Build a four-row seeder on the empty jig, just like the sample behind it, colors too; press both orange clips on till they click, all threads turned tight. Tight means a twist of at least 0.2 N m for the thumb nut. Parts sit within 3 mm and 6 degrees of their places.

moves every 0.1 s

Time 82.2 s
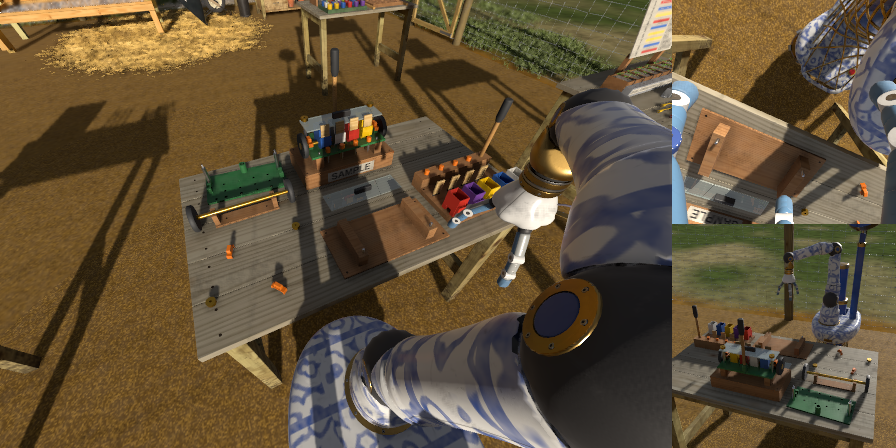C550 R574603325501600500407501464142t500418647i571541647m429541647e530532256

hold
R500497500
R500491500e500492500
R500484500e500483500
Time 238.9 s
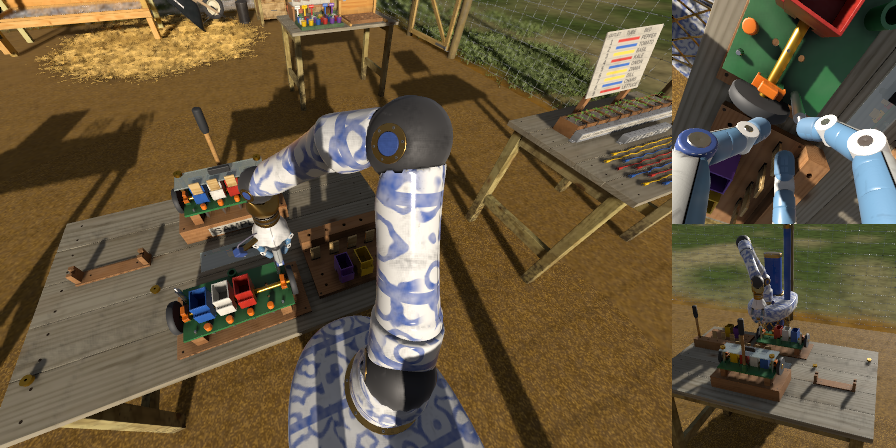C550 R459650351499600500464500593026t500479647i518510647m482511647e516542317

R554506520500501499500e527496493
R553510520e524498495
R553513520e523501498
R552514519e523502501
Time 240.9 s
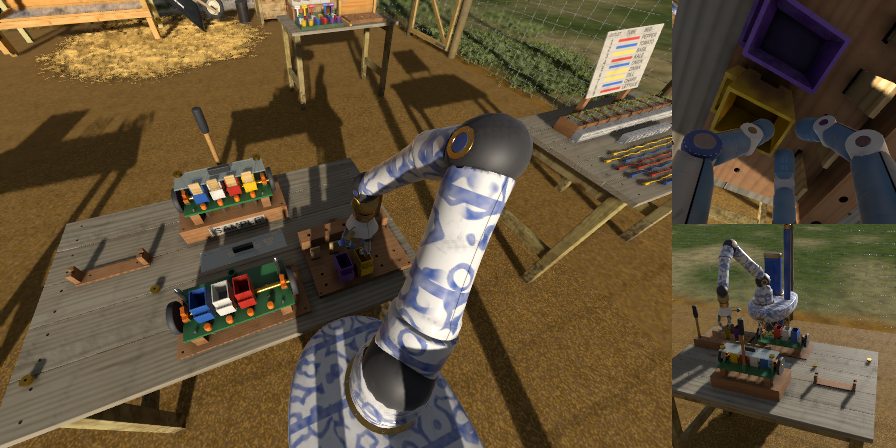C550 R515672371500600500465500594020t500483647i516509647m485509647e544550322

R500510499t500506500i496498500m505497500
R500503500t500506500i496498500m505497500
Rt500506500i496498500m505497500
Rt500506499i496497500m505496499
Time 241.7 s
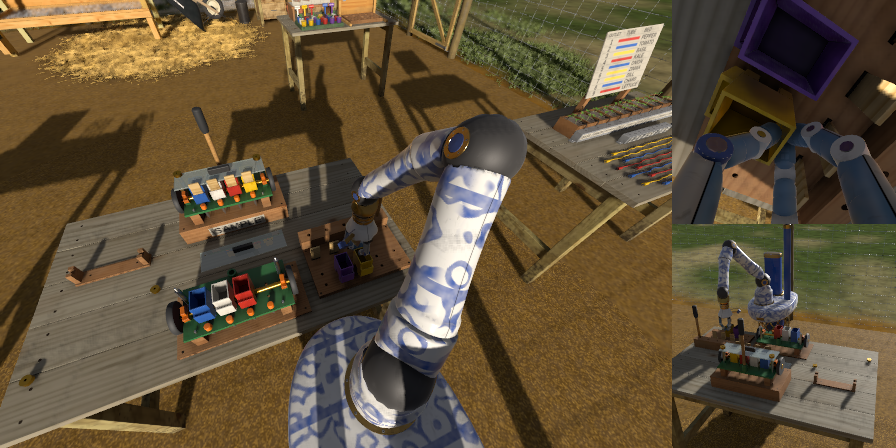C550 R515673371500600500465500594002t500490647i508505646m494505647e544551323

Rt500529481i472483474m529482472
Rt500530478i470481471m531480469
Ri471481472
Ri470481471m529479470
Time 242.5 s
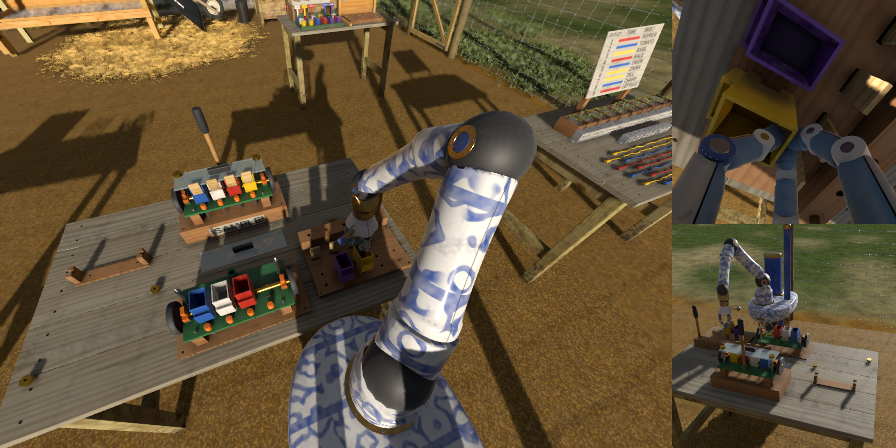C550 R514666370500600501465499594000t500492646i506505645m496505645e543548320

R488452493t500528480
R478454489m531480469
R466459485
R457469481
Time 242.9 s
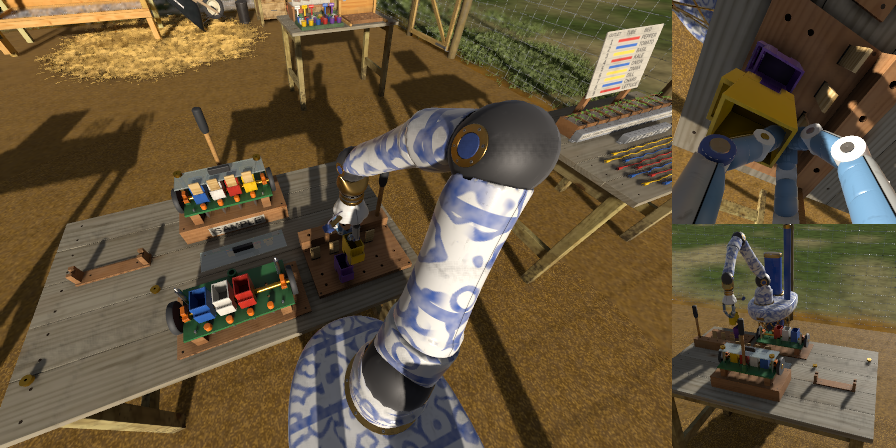C550 R504648366500600501465499594000t500492646i506505645m496505645e538539308

R452479479
R449487479e482495495
R447491479e484498501
R447493478e483500504
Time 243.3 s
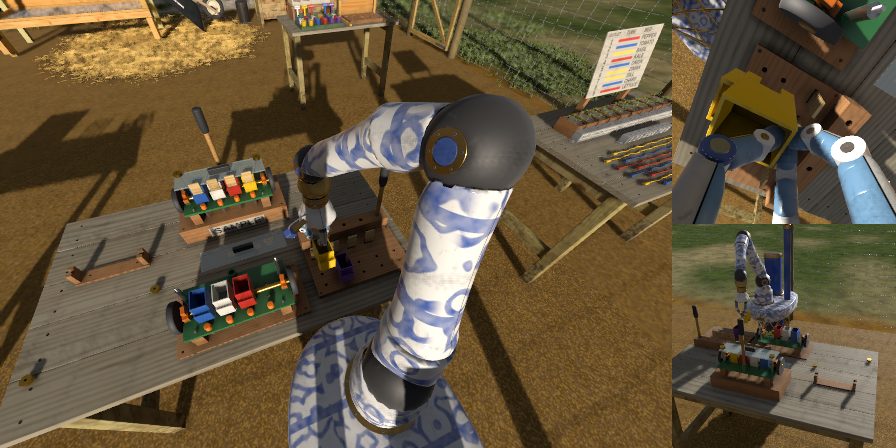C550 R482642357500600501465499594000t500492646i506505645m496505645e529536304

R447495478e482501507
R447499479e481504513
R447504481e480507518
R448512482e476512524
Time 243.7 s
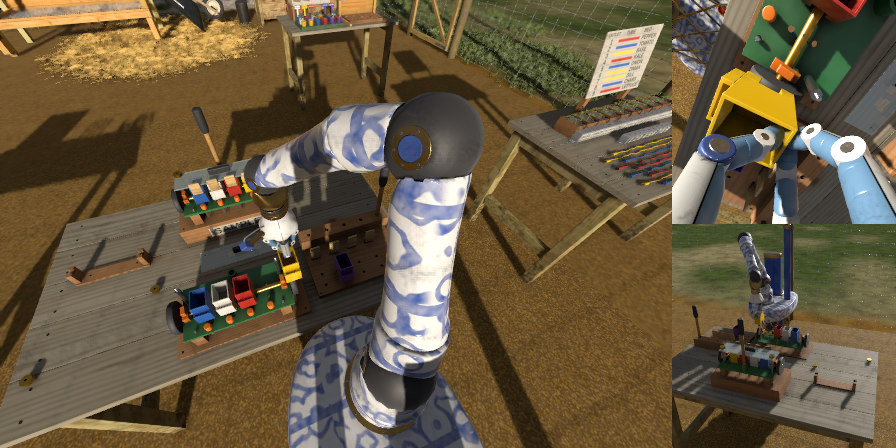C550 R460643348500600501465500594000t500492646i506505645m496505645e520538310

R451519485e473515526
R460524491e474517526
R471527496
R482525500
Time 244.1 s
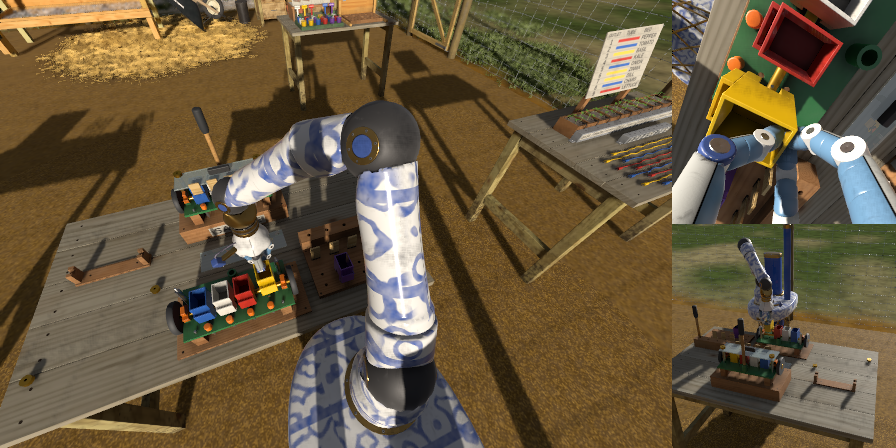C550 R444654345501600500465500594000t500492646i506505645m496505645e509545321

R489521502
R495512502
hold
hold
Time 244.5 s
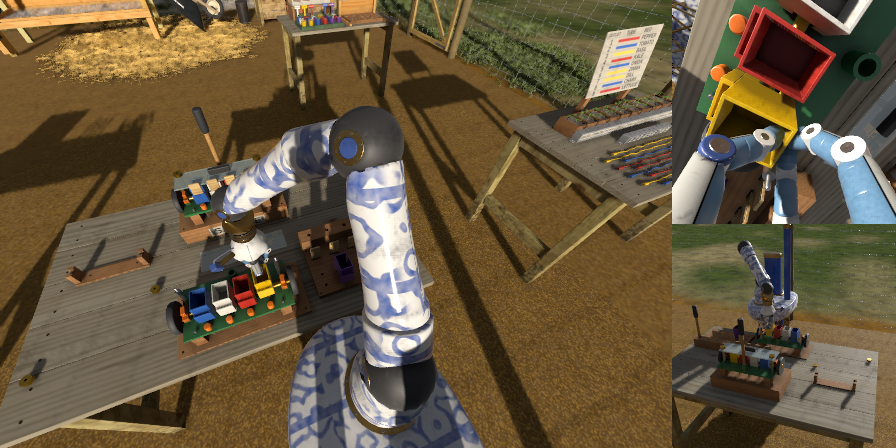C550 R442658345500600500465500594000t500492646i506505645m496505645e505548324

hold
R500500500
R501502500
R501504499500501500500
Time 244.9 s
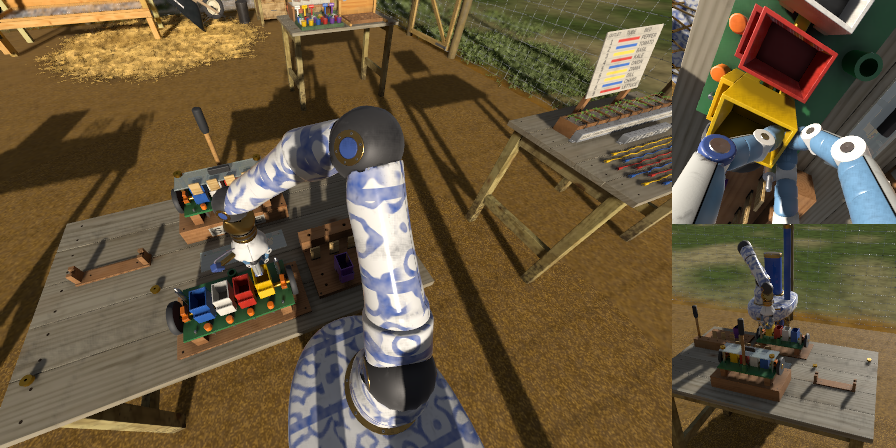C550 R443659345500600500465500594000t500492646i506505645m496505645e506548324

R501505499
R500505499499501500500
R500505500
R501505501
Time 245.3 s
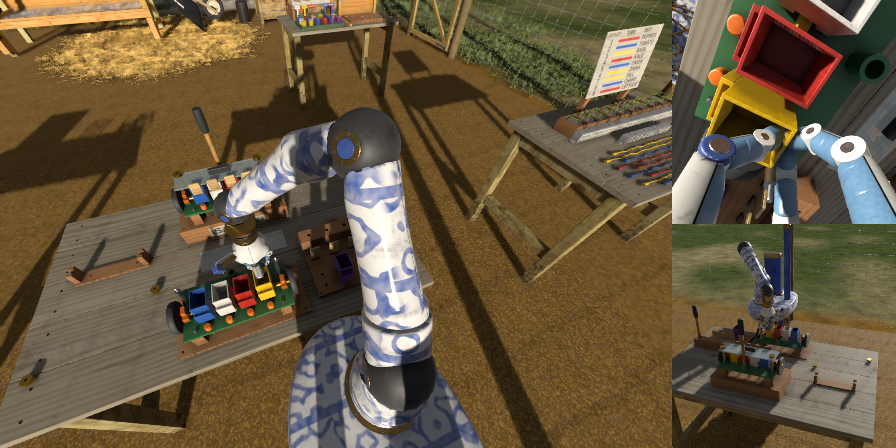C550 R442661345500600499466501594000t500492646i506505645m496505645e505549325

R501504500
R500504500
R500504500
hold
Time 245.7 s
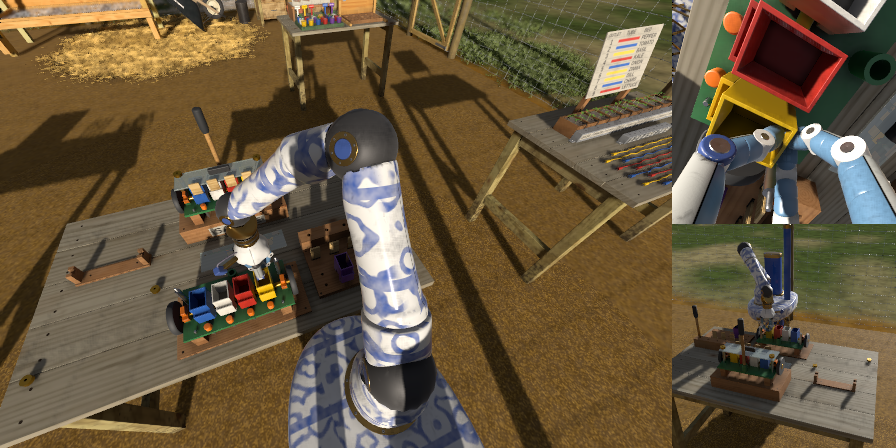C550 R443663345500600499466501594000t500492646i506505645m496505645e504550326

hold
Rt500527481i471482473m530480471
R500501500t500514492i485490489m516489488
Rt500499500i499500500m501500500
Ri501500500m499500500
Rt500499500i501500500m499500500
Rt500499499i501500499m499500499
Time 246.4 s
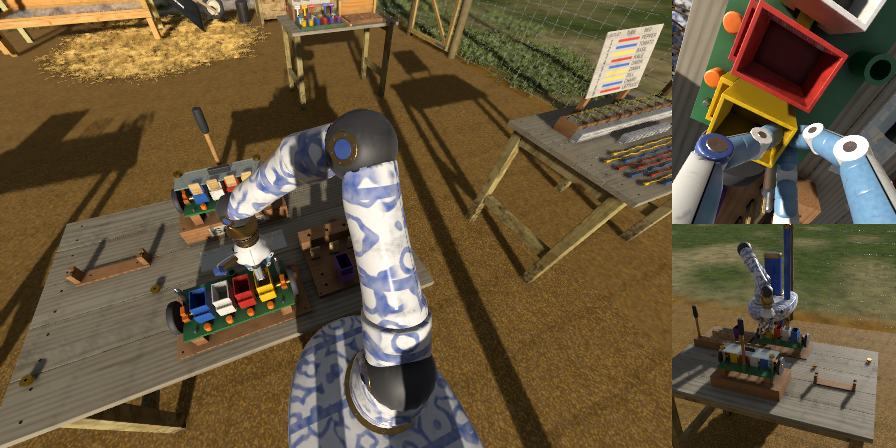C550 R443663345500600499466501594003t500490646i508506646m494507646e504550326

R500499500t500497499i502501499m498501499
R500489500t500490500i508504501m489504500
R501478501t500489500i508503501m488504500
R508471507t500493501m491503501
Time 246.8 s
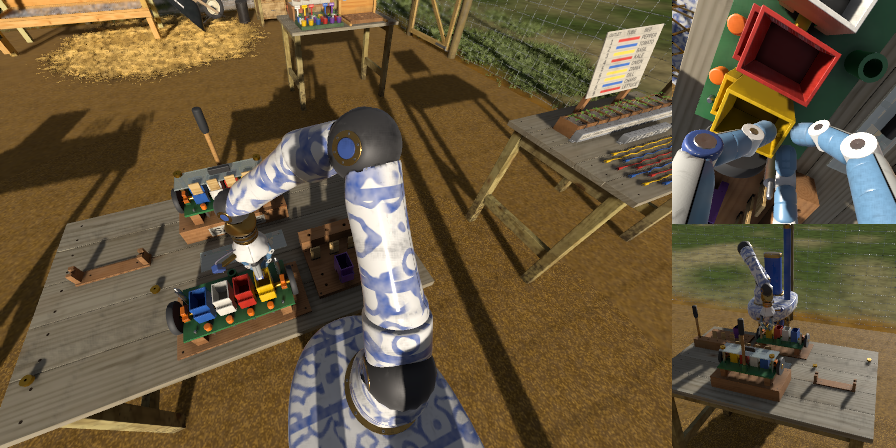C550 R443659345500600500466500594018t500482646i513509646m487509646e506548324

R516472514i504501501m496501501e519490491
R528483523e523494497
R537497530500499500500t500501500e524499502
R541511532e522504507
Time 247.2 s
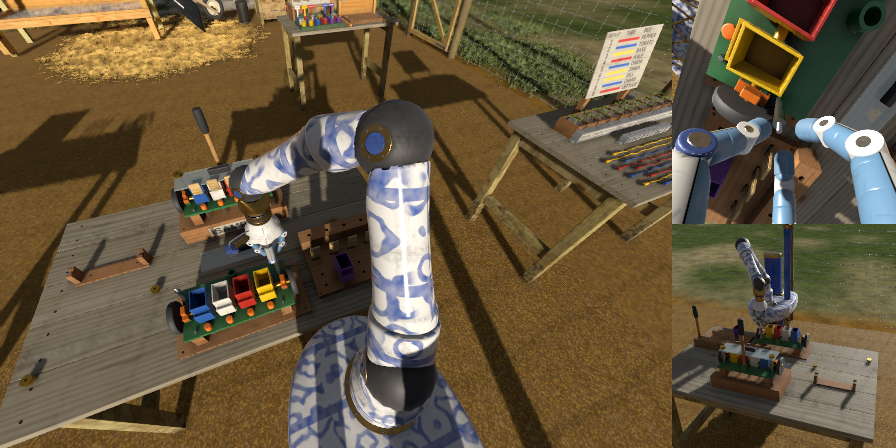C550 R453651354499600500466500594024t500480647i517510647m483510646e515545322

R541519531e520508511
R538523529501500499500e517510514
R535524527
R530522522
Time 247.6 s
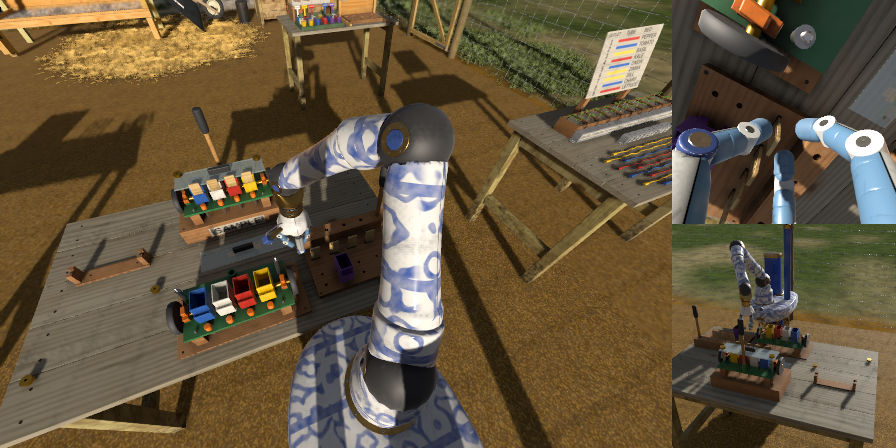C550 R470661366500600500466500594024t500480646i517510647m483510647e523549327

R524519518501499500500
R519515514
R515511511
R509506507
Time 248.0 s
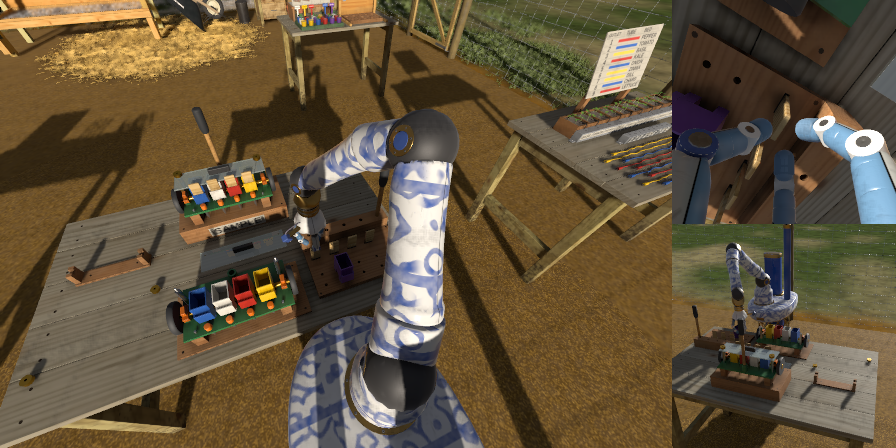C550 R478667373500600500465500594024t500480646i517510647m483510647e526553331

hold
hold
hold
hold
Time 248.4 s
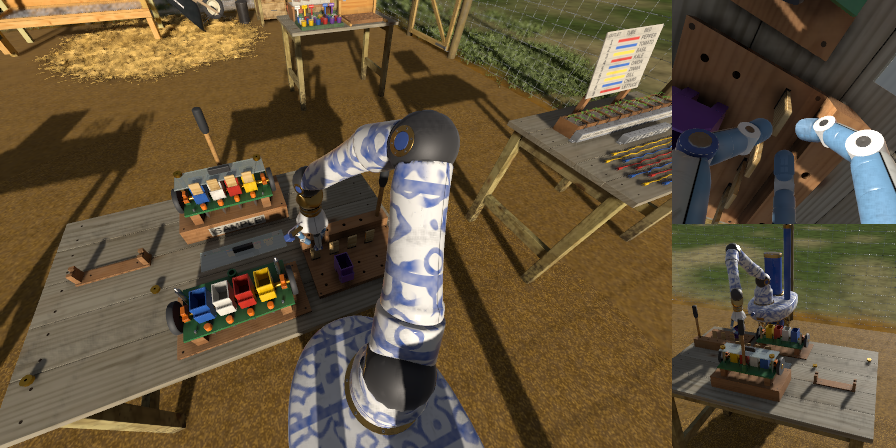C550 R479668373500600501465499594024t500480646i517510647m483510647e527553331

R500508499
R499516499499501500500t500502500i498498500m502499500
R499518499t500505500i496497500m504497500
R499515500
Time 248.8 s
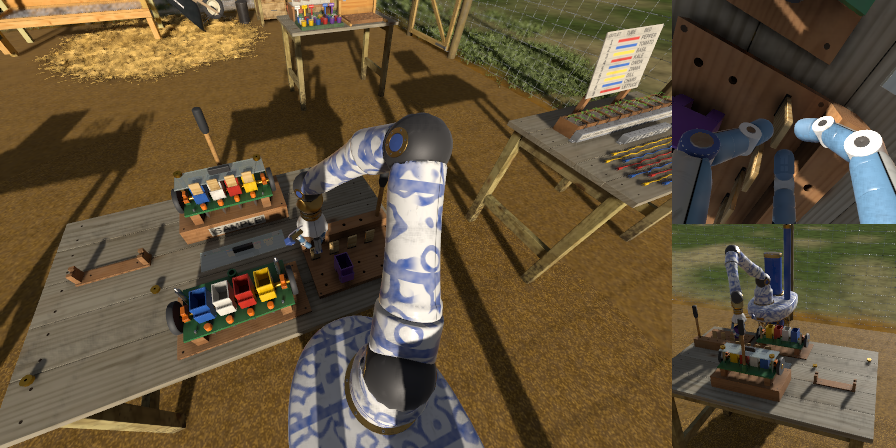C550 R479673373500600500466500594020t500482646i516509647m484509647e525556334

R500509500t500505500i495498500m504497500
Rt500505500i495498500m504498500
Rt500505500i495498500m504498500
Rt500499500i495497500m505497500
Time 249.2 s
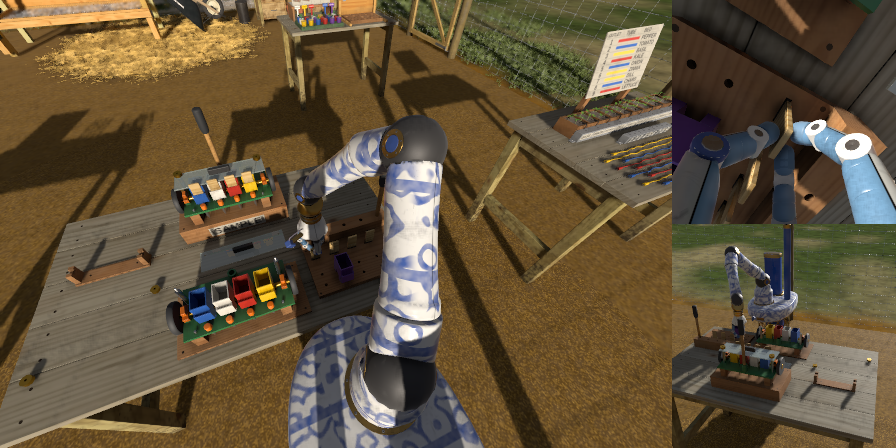C550 R479675373500600500466500594010t500487647i511507647m488507647e525557335

Rt500499500i500499500m505497500
Rm505496499
Rm506496499
Rt500508496i491494495m508495495
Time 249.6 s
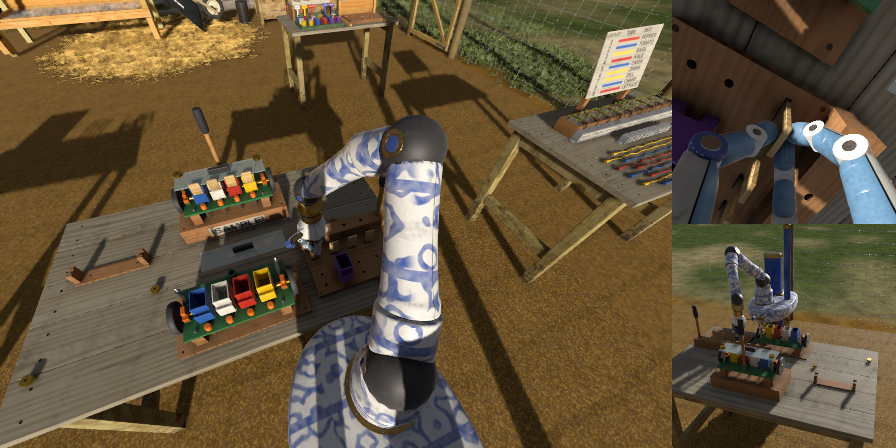C550 R479675373500600500466500594008t500485647i510506647m493505647e525557335

Rt500519489i477486484m520488484
Rt500529481i467481471m529482471
R500498500t500530480i467481468m530481469
R500489499t500528481i468481469m531481469
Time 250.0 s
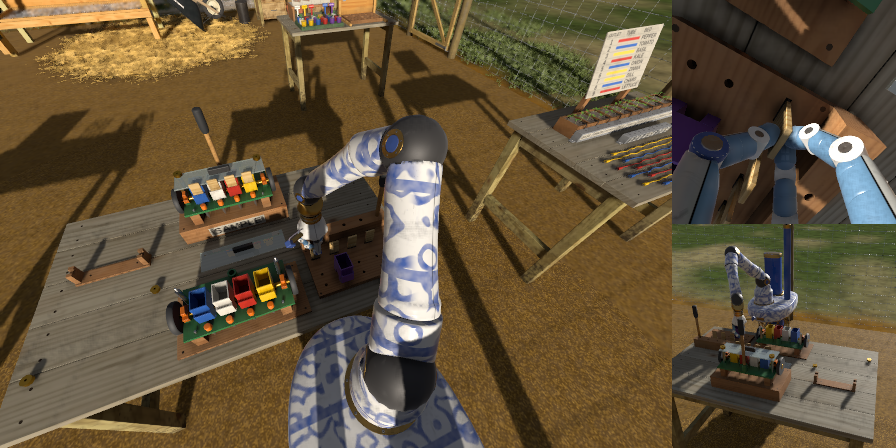C550 R479675373500600500466500594000t500488646i506504645m496504645e525557335

R499477498e507490489
R494466492
R489459484
R481459475
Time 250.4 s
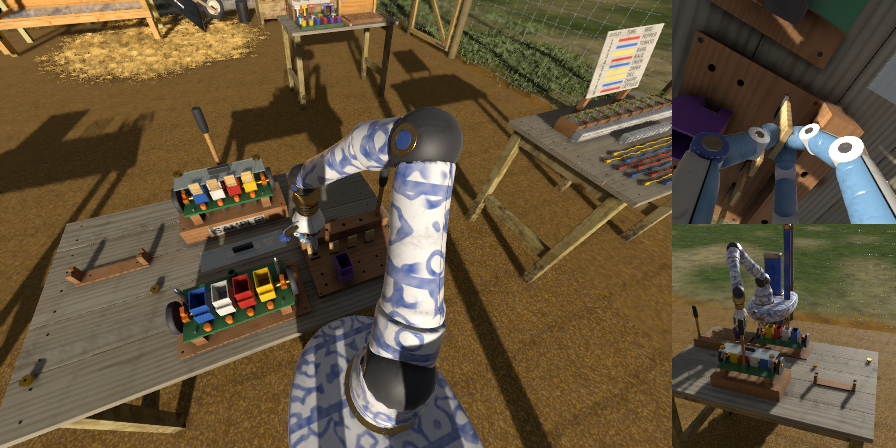C550 R476662370500600500466500594000t500488645i505504645m496504645e526550327

R476462469
R472466466
R470468464e490483475
R468472462e490486477
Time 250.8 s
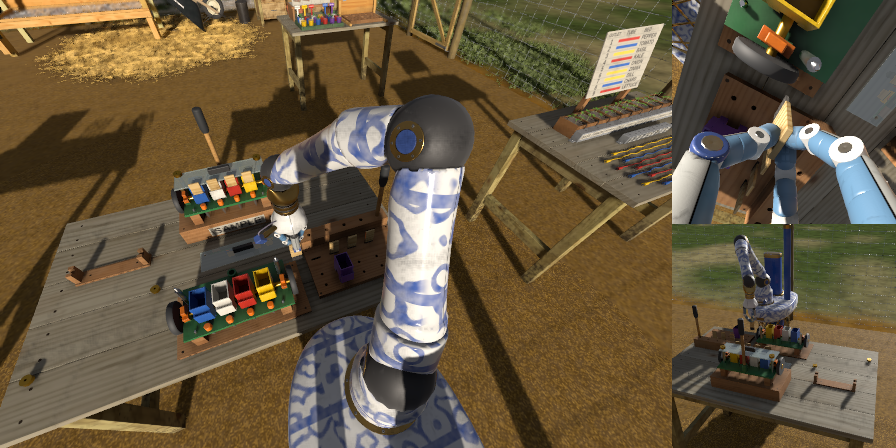C550 R465647356500600501466499594000t500489645i505504645m496504645e521541315

R467475461e488489479
R464481460e485492484
R463486460e484495489
R461493460500499501500e481499495
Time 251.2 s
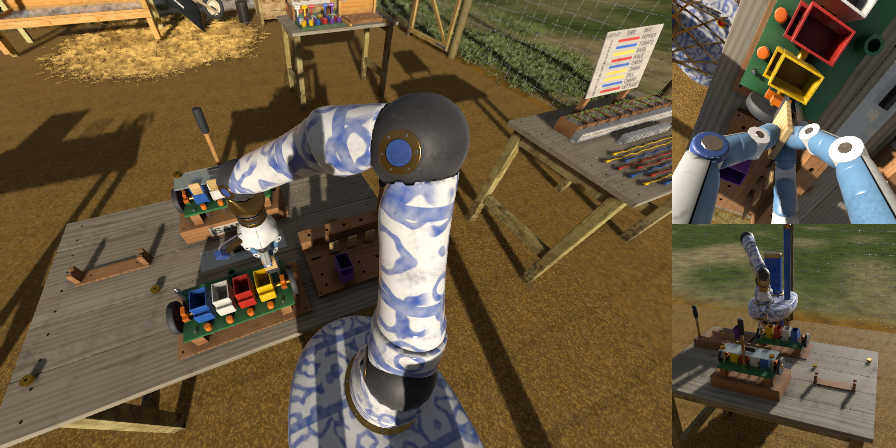C550 R451639340500600501466499594000t500489645i505504645m496504645e515537308

R459498461e479503501
R457503463e474507508
R456506466499500500500e469511512
R454510472e464516515
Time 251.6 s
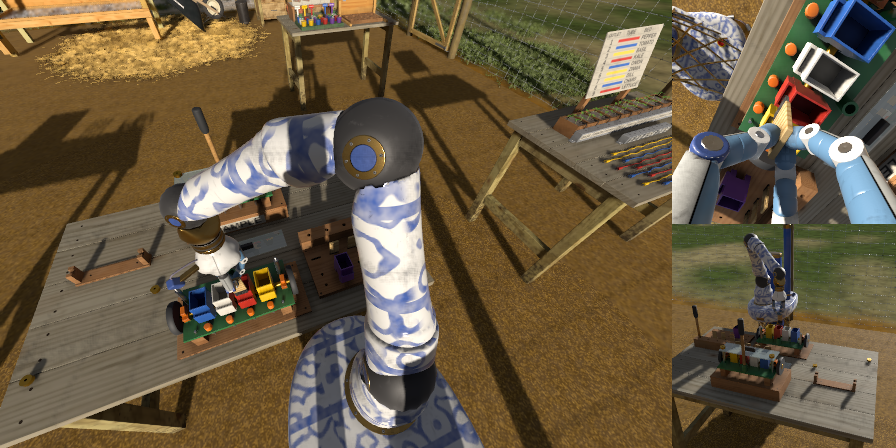C550 R433640324500600501465499594000t500489645i505504645m496504645e504540311

R452512477e461519515
R456512484e463520512
R463510490e469518509
R471508495e476516506
